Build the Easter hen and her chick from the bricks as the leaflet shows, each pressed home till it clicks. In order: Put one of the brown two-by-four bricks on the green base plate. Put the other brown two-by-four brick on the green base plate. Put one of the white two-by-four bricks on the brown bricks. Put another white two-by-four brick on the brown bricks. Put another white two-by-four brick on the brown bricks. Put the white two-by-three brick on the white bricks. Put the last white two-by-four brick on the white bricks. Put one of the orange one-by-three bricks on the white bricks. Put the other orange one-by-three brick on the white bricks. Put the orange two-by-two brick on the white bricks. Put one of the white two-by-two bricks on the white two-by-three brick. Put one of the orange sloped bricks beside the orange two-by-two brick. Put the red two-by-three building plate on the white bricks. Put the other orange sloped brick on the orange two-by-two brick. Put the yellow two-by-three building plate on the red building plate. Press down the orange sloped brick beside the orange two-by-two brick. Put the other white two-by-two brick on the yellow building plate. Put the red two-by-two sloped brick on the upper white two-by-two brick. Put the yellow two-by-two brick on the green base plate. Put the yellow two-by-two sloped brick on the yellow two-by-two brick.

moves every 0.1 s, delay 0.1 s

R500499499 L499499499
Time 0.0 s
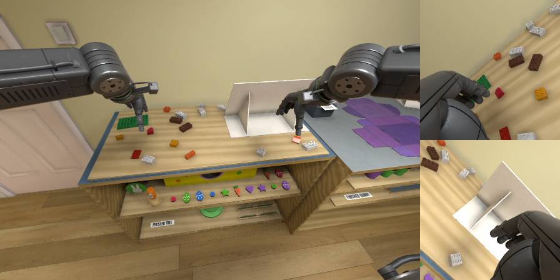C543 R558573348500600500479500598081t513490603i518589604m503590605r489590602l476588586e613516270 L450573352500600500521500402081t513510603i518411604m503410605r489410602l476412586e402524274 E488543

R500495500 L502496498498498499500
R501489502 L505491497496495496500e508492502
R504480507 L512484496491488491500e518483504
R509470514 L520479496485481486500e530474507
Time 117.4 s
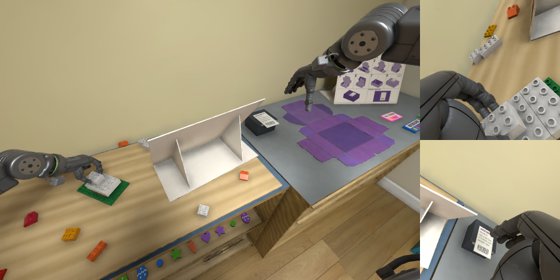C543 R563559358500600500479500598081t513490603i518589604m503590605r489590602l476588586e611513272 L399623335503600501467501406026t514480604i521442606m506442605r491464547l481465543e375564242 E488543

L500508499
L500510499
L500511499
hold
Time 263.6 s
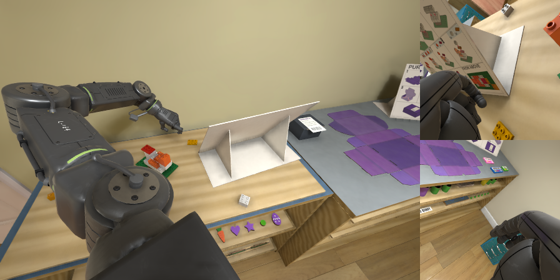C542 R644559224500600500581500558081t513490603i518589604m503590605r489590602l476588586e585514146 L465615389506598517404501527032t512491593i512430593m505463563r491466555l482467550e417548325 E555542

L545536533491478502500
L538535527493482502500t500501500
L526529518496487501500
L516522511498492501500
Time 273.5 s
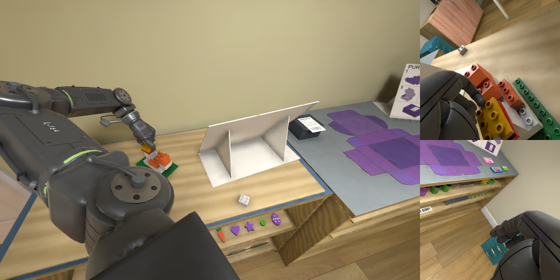C542 R644560224500600500581500558081t513490603i518589604m503590605r489590602l476588586e585514147 L438617367501600503415499553026t513485590i513431591m505462552r492464547l482465542e410543316 E555542

L499513500
hold
hold
hold
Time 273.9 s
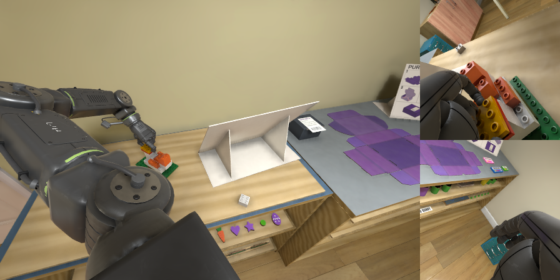C542 R644559224500600500581500558081t513490603i518589604m503590605r489590602l476588586e585514147 L438619367500600502415499553026t513484589i513431590m505462552r492464547l482465542e411543316 E555542

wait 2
L500503500t501490499i502513498
L500502499t500496500i500505500
L500501499t500501500i500500501
Li500499502
L500501500t499501500i500499503
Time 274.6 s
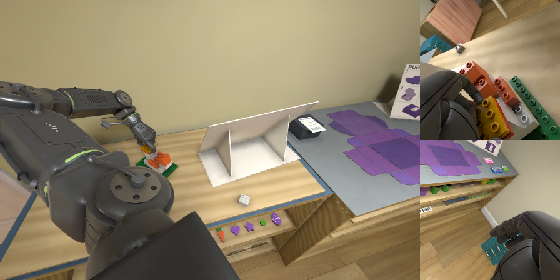C542 R644559224500600500581500558081t513490603i518589604m503590605r489590602l476588586e585514147 L438619367500600502415499553028t513486590i513429591m505462552r492464547l482465542e411543316 E555542

L500499499t499502500i500498503
L500494499t501504502i500497504
L500489499t502504502
L500486499t501504503i500501500m500500501r500500501l500500501
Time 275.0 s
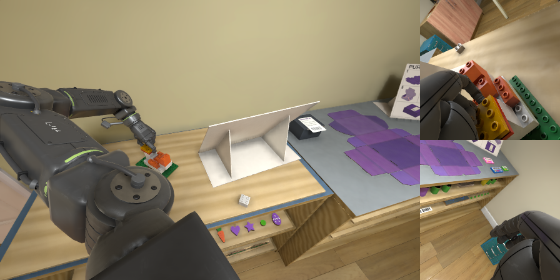C542 R644559224500600500581500558081t513490603i518589604m503590605r489590602l476588586e585514146 L438618367500600502415499553032t513489591i513426596m505462552r492464547l482465542e411543315 E555542

L500487499t499503503m500501505r500502503l500501503
L500490499t498503502m500502506r500503504l501503503
Lm500501506r500501504l500501503
Lm500500505r500500503l500500502
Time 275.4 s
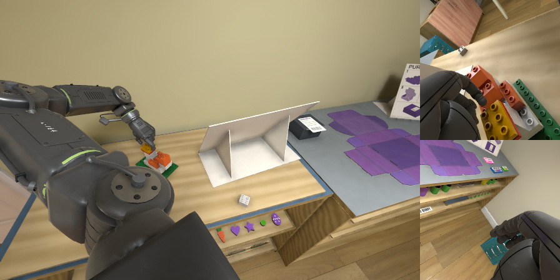C542 R644559224500600500581500558081t513490603i518589604m503590605r489590602l476588586e585514146 L438615367500600502415499553035t513493594i513428595m505464558r492466550l482467545e410542314 E555542

Lr500500502l500500502
Lr500500502
Lm500500501l500500501
Lt500499498i500503497r500500503l501500503
Lt501492497i501508497
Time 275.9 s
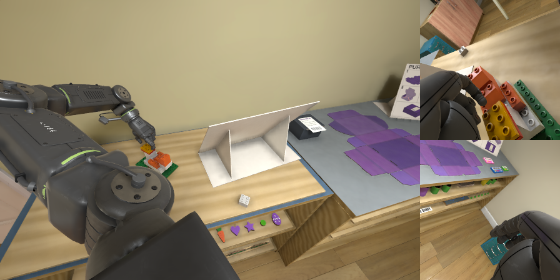C542 R644559224500600500581500558081t513490603i518589604m503590605r489590602l476588586e585514146 L438615367500600502415499553035t512493594i513429594m505464562r492466554l482467548e410542314 E555542

Lt501489497i501511497
Lt501489498i501510499
Lt501491499i501511500
Lt501492499i501512500
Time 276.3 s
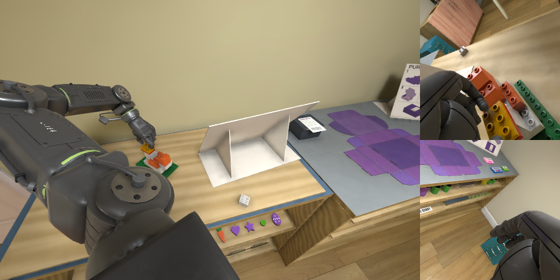C542 R644559224500600500581500558081t513490603i518589604m503590605r489590602l476588586e585514146 L438615367500600502415499553016t514481591i514442592m505464562r492466556l482467550e410542314 E555542

Lt501495500i501510500
Lt501495500i501505500
Lt500494500i500503500
Lt500499500i501502499
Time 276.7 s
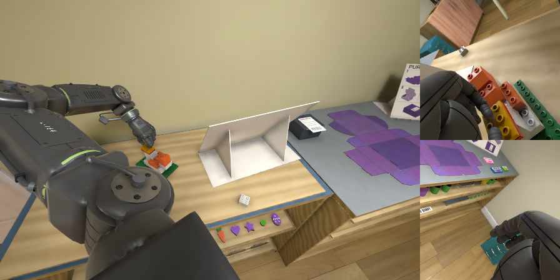C542 R644559224500600500581500558081t513490603i518589604m503590605r489590602l476588586e585514146 L438615367500600502415499553004t515473591i515451592m505464562r492466556l482467550e410542314 E555542

Lt500499498i501507497m500500499r500500498l500500499
Lt500499500i500501500m500500501r500501500l500500499
Lt500496500m500500501l499500500
Lt501495499i501503499m500500499r500500499l500500499
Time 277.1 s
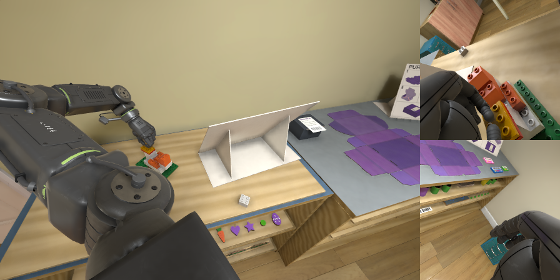C542 R644559224500600500581500558081t513490603i518589604m503590605r489590602l476588586e585514146 L438615367500600502415499553000t515471590i516453591m505464563r492467556l482467550e410542314 E555542

L499500499t500499500i500499500m500499500r500499500l500500501
L498500501500501499500t500499501
L496500502i499497501m500500501r500500501l500500501
L496502502500502499500e504500507
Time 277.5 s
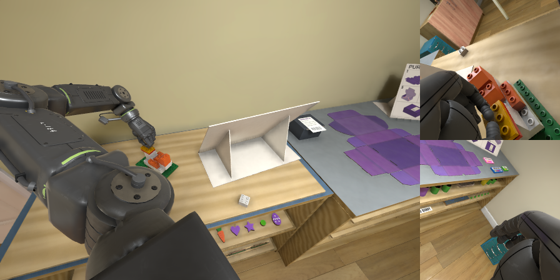C542 R644559224500600500581500558081t513490603i518589604m503590605r489590602l476588586e585514146 L438615367501600502416499554000t515469591i516453591m505463562r492466556l482467550e410542315 E555542

L497505501
L499507500
L500508499500500500500
L500510499t500501500
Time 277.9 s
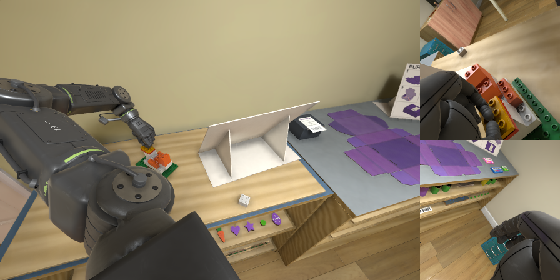C542 R644559224500600500581500558081t513490603i518589604m503590605r489590602l476588586e585514147 L437616368501600502416500555000t515468590i516453591m505463563r492466556l482467550e411542316 E555542

L499511499
L499510499t499501501
Lt499501501i499498502
L498505499t499497500i500501501m500500499r500500499l500500499
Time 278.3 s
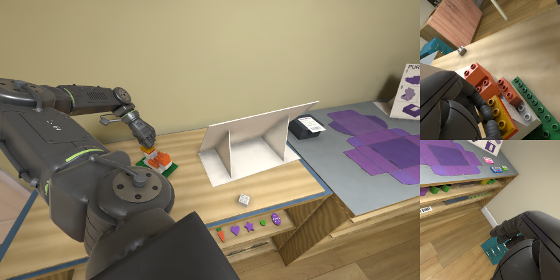C542 R644559224500600500581500558081t513490603i518589604m503590605r489590602l476588586e584514147 L437617368501600502416500554000t516469588i516454589m505463563r492466556l482467550e411542317 E555542

L498501499t500493498i501505499m500500497r500500497l501500498
L498496499t501489495i502509496
L498490499t501492497m500500497r500500497l501500498
L499481499t499504502i499496503m500500502r500500502l500500501e502485498
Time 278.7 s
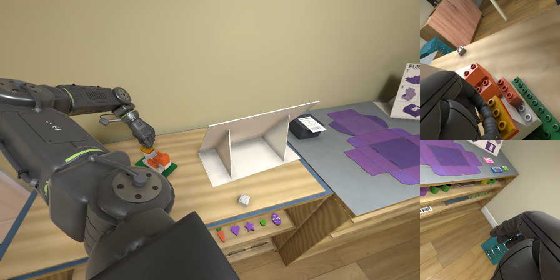C542 R644559224500600500581500558081t513490603i518589604m503590605r489590602l476588586e585514146 L437616368501600502416500554000t515465588i516456589m506463559r492466553l483467548e411542316 E555542

L500475498t499504502m500500502r500500502e504479499
L501479499e506478500
Lm500500501r500500501l500500501e504487501
hold
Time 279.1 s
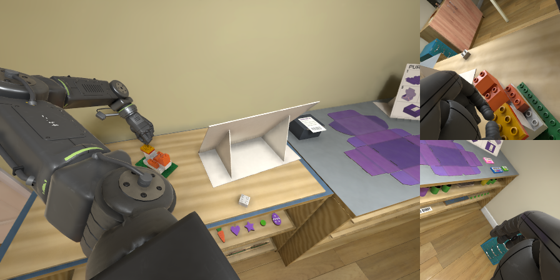C542 R644559224500600500581500558081t513490603i518589604m503590605r489590602l476588586e585514146 L437610368501600502416500555000t515469590i515452591m506463562r492466555l482467550e412536316 E555542

hold
L499500499
L500499499500499500500
L502496498500496500500
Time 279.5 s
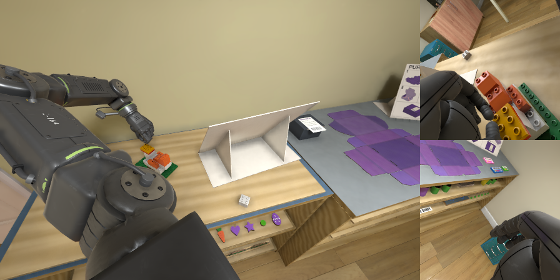C542 R644559224500600500581500558081t513490603i518589604m503590605r489590602l476588586e585514146 L437610368501600502416500554000t514469590i515452592m506464562r492466555l482467550e413536316 E555542

L504493497499490501500
L507493494498480501500
L510495491497470501500
L514499489496461501500e487492472
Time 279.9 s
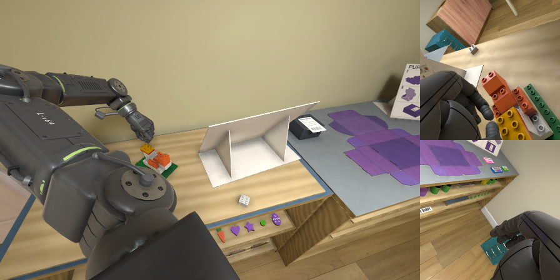C542 R644559224500600500581500558081t513490603i518589604m503590605r489590602l476588586e585514146 L439608367500600500408500539000t514469590i515452592m506464562r492466555l482467550e411534312 E555542

L516502488495455501500e483499466
L517504487494452500500e480506461
L517506487494450499500e481507460
L518508487494450498500
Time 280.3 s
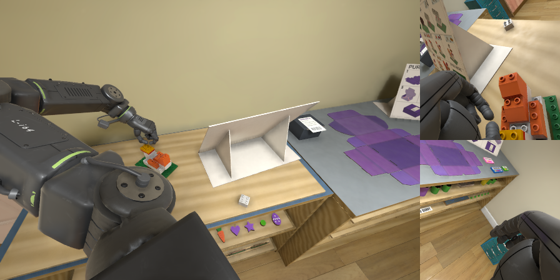C542 R644559224500600500581500558081t513490603i518589604m503590605r489590602l476588586e585514146 L444609363499600494401499489000t514469590i515452592m506464562r492466555l482467550e406534301 E555542

L518510487495451497500e493492471
L516510488496456497500e497488477
L514511489497462497500e501486486
L510510492498471497500e504486495
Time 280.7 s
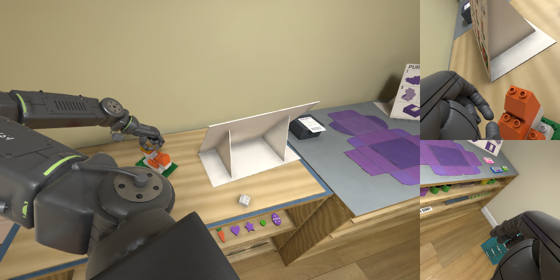C542 R644559224500600500581500558081t513490603i518589604m503590605r489590602l476588586e585514147 L450613359506599490418499443000t514469590i515452592m506464562r492466555l482467550e404531294 E555542

L507510494499480497500
L503507497499489498500
hold
L500502499500498500500
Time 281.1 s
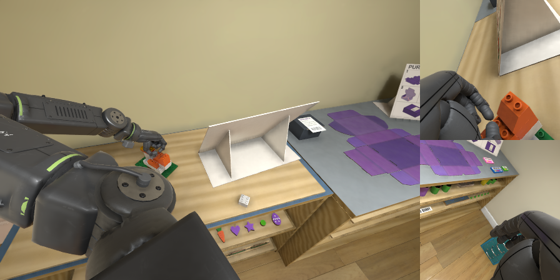C542 R644559224500600500581500558081t513490603i518589604m503590605r489590602l476588586e585514146 L452616358510599490429500429000t514469590i515452592m506464562r492466555l482467550e405528294 E555542

hold
hold
hold
L499504501
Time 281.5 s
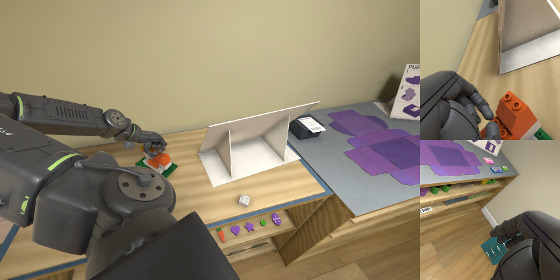C542 R644559224500600500581500558081t513490603i518589604m503590605r489590602l476588586e585514146 L452616358510599490430500429000t514469590i515452592m506464562r492466555l482467550e405528294 E555542

L498509502
L498510502
L498509501
L499509500
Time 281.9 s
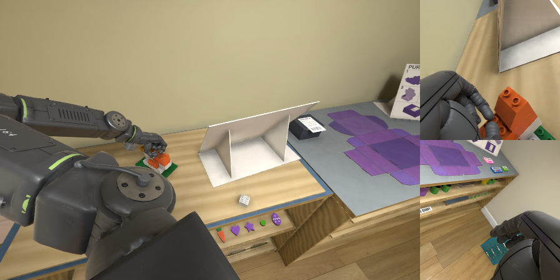C542 R644559224500600500581500558081t513490603i518589604m503590605r489590602l476588586e585514146 L451619358510599490430500429000t514469590i515452592m506464562r492466555l482467550e405530295 E555542

L500509500
L500510499
L499512499t500500501
L499512499
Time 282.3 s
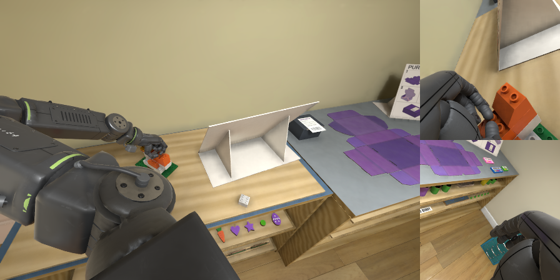C542 R644560224500600500581500558081t513490603i518589604m503590605r489590602l476588586e585514147 L451620359510599491430501429000t514468589i516453590m506464562r492466555l482467550e405531296 E555542

L500510499t501499501i500500501
L500506499t501496499i500504499m500500498r500500498l500500498
L500501499t502491497i501508497m500500497
L500496500t502490496i502509497r500500497l501500498
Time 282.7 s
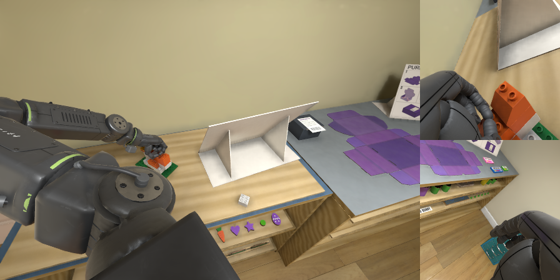C542 R644560224500600500581500558081t513490603i518589604m503590605r489590602l476588586e585514147 L451620359510599491430501429000t515465587i516456588m506463560r492466554l482467549e405531296 E555542

L500491500t502492497i501507498m500500497l501500498
L500484499t501493497i501506498r500500498
L500480499t500504502i499496502m500500502r499500503l500500502
L500483499i499496502m499500505r499499503
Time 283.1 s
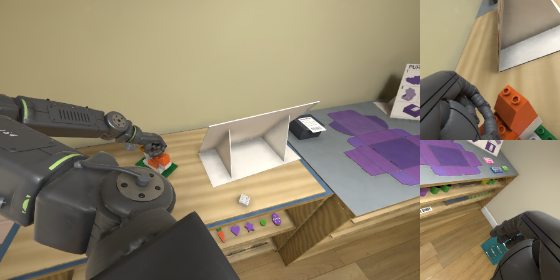C542 R644559224500600500581500558081t513490603i518589604m503590605r489590602l476588586e585514146 L451617358510599490430500429000t514465589i516456590m506464558r492466552l483467547e405529294 E555542

Li499496502
Lm500500502r500500501l500500501
hold
hold
hold
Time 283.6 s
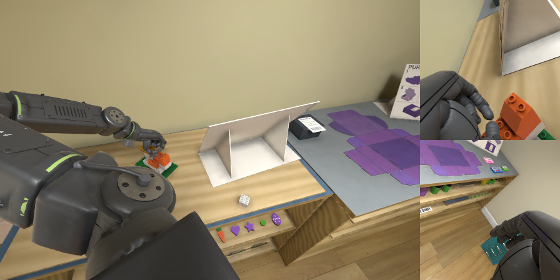C542 R644559224500600500581500558081t513490603i518589604m503590605r489590602l476588586e585514146 L452614358510599490430500429000t514469590i515452592m505464562r492466555l482467550e405528293 E555542

L502493501500499500500
L505486503500497500500
L514478509500493500500
L523473515500489500500
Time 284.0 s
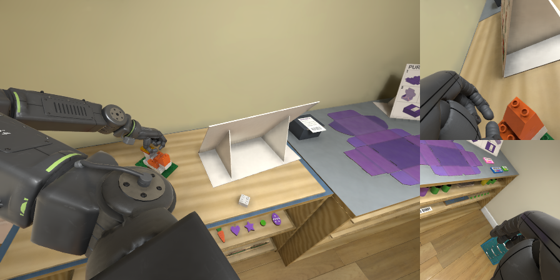C542 R644559224500600500581500558081t513490603i518589604m503590605r489590602l476588586e585514146 L453611360510599491432500427000t514469590i515452592m506464562r492466555l482467550e407525294 E555542

L530474519500487500500e524468520
L531479519500486500500e526470523
L525489515500489499500e522478521
L518497510500492499500e517485518
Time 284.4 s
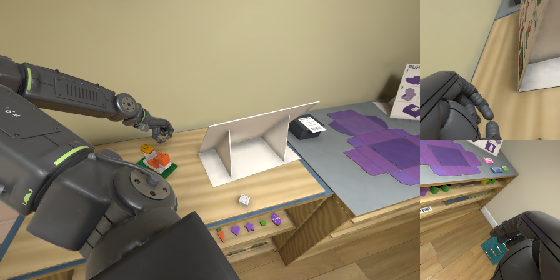C542 R644559224500600500581500558081t513490603i518589604m503590605r489590602l476588586e585514146 L462604366511599492443499418000t514469590i515452592m506464562r492466555l482467550e414515300 E555542

L510501505e511493512
hold
hold
hold
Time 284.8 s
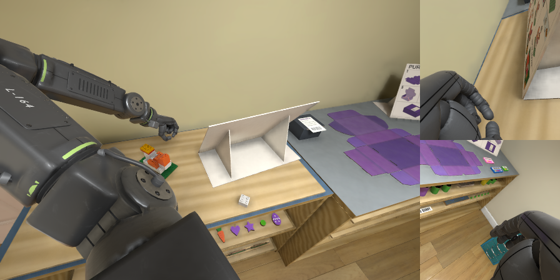C542 R644559224500600500581500558081t513490603i518589604m503590605r489590602l476588586e585514146 L465604367512599492446500416000t514469590i515452592m506464562r492466555l482467550e417513303 E555542

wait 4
L499499500
hold
hold
hold
B498501500
L499500499 B492503500
B482506500
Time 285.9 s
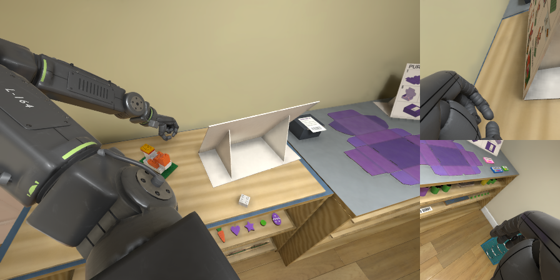C542 R644560224500600500581500558081t513490603i518589604m503590605r489590602l476588586e584514146 L464604367511599492446499416000t514469590i515452592m506464562r492466555l482467550e416513303 E555542

B472509500
B463513499
B455516499
B448518499
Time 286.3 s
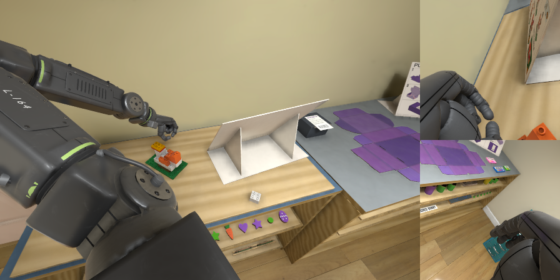C542 R644559224500600500581500558081t513490603i518589604m503590605r489590602l476588586e584514146 L464604367512599492446500416000t514469590i515452592m506464562r492466555l482467550e416513303 E555542

B443520499
B439521499
B436522499
B434523499
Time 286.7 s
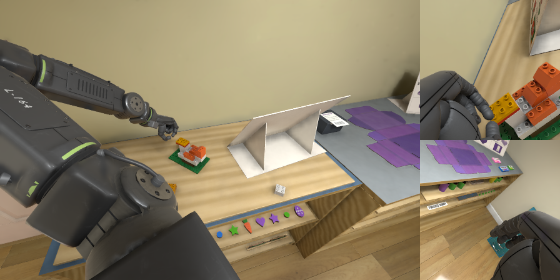C542 R644559224500600500581500558081t513490603i518589604m503590605r489590602l476588586e584514146 L464604367512599492446500416000t514469590i515452592m506464562r492466555l482467550e417513303 E555542

B434524499
B435523499
B437521499
B441520499
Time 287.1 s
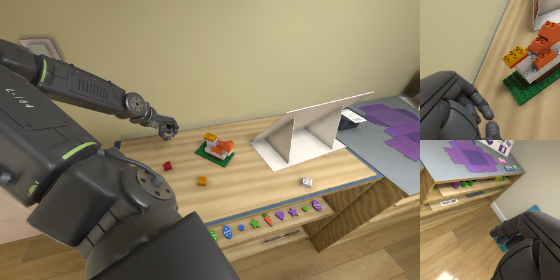C542 R644559224500600500581500558081t513490603i518589604m503590605r489590602l476588586e585514146 L465604367512599492446500416000t514469590i515452592m506464562r492466555l482467550e418513303 E555542

B447518500
B454516500
B462514499
B470511499
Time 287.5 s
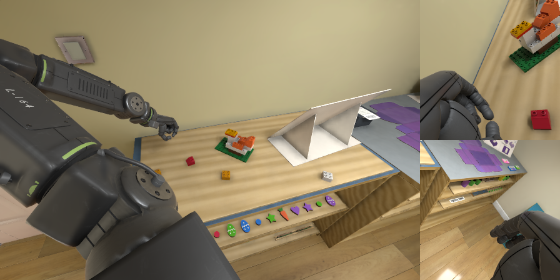C542 R644559224501600500581499558081t513490603i518589604m503590605r489590602l476588586e586514147 L465604367512599492446500416000t514469590i515452592m506464562r492466555l482467550e418513304 E555542

B479507500
B489504500
hold
hold
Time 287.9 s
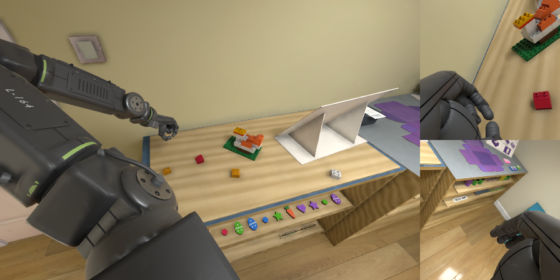C542 R644559224501600500581499558081t513490603i518589604m503590605r489590602l476588586e586514147 L465604367512599492446500416000t514469590i515452592m506464562r492466555l482467550e418513304 E555542

hold
hold
L498499499
hold
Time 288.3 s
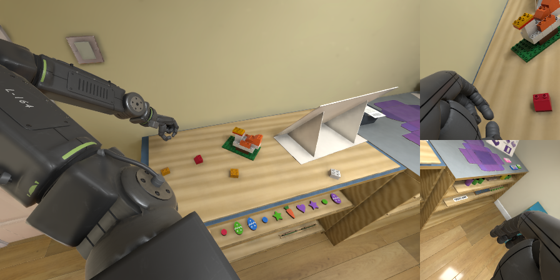C542 R644559224500600500581500558081t513490603i518589604m503590605r489590602l476588586e585514146 L464604367512599492446500416000t514469590i515452592m506464562r492466555l482467550e417513303 E555542

hold
hold
hold
Lt500504504i499497504m500500503
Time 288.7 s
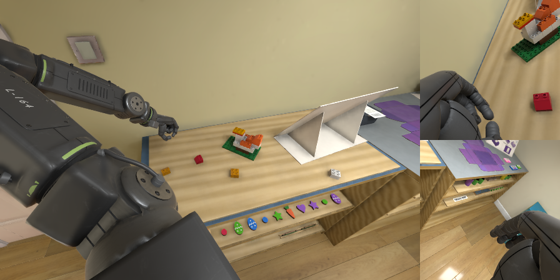C542 R644559224500600500581500558081t513490603i518589604m503590605r489590602l476588586e585514146 L464604367512599492446500416000t514469590i515452592m506464562r492466555l482467550e417513303 E555542

Lt500513511i498484512m499496519
Lt500528514i500470513m497476536
Lt499534509i505468507m499458537
Lt500525503i504476500m499453521
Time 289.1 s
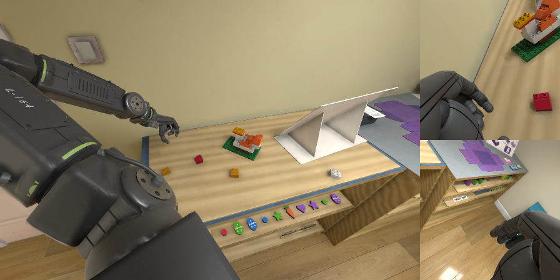C542 R644559224500600500581500558081t513490603i518589604m503590605r489590602l476588586e585514146 L464604367512599492446500416050t514495605i515423606m503443599r492466555l482467550e417513303 E555542

Lt499514499i505489499m502473506
Lt499507498i503495499m502485500
Li502499500
hold
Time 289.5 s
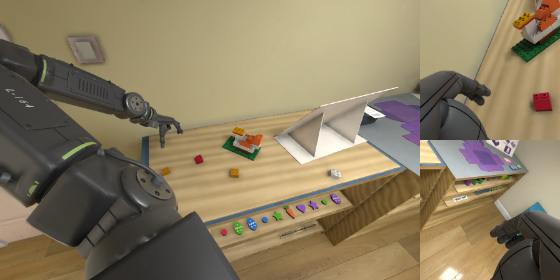C542 R644559224500600500581500558081t513490603i518589604m503590605r489590602l476588586e585514146 L464604367512599492446500416081t513510603i520412605m505412605r492466555l482467550e417513303 E555542

hold
L504502503499505499500t500493502i500503501m500502500
L510504506498511497500t500490501i500509501m500508500
L523509511496519495500i500511501m500512500
L537512514494526493500i500504500m500505500
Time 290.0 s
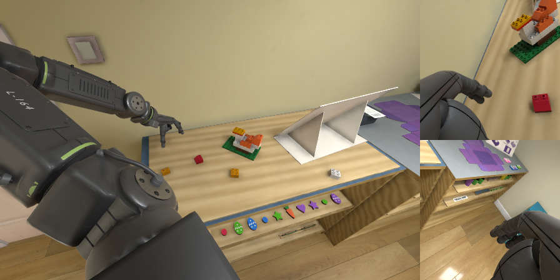C542 R644559224500600500581500558081t513490603i518589604m503590605r489590602l476588586e585514147 L466605369513599490440499420073t513503605i520418606m505416605r492466555l482467550e414519306 E555542

L554513513493528493500t499497500i500502500m500504500
L568511510493526493500t500492501i500502500m500503500
L576508503494521495500t500498501i500500499m500502500
L580506497496515497500t500495500i500501500m500502500
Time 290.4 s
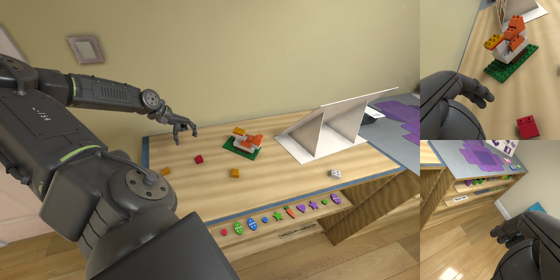C542 R644559224500600500581500558081t513490603i518589604m503590605r489590602l476588586e585514146 L483609372515596478420499440062t513497605i520423606m505422605r492466555l482467550e416535320 E555542

L581504492498510498500t500502500m500500499
L581503489499506498500t500502499m500500499
L580502486m500499500
L580501484500499499500
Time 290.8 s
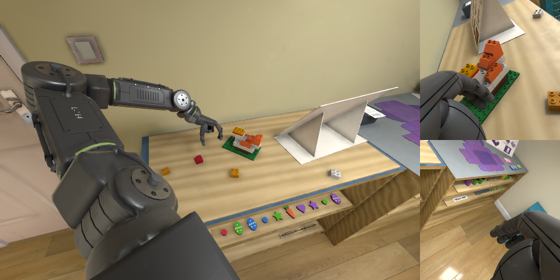C542 R644559224500600500581500558081t513490603i518589604m503590605r489590602l476588586e584514146 L509611370514595473413499451062t513498605i520423606m505423605r492466555l482467550e426543334 E555542

L580500483501496499500t500501500
L580500483502494499500
L580500483502492499500
L580499482503491500500
